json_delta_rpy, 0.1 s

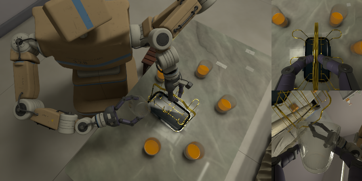R 436 202 234, -19 98 8, -74 -20 65, 67, tips 0 -41 146, 0 42 146. L 399 385 209, 30 30 -91, 71 -71 0, 5, tips 0 9 145, 0 -12 146. Camera 677 167 906, -43 4 -90, 11 99 -1

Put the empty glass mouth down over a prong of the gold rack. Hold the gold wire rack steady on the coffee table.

{"right": {"position": {"x": -8.7, "y": 8.0, "z": 1.1}, "rotation": {"roll": 1.8, "pitch": -6.9, "yaw": 0.3}, "grip": 0.41}, "left": {"grip": 0.00}}
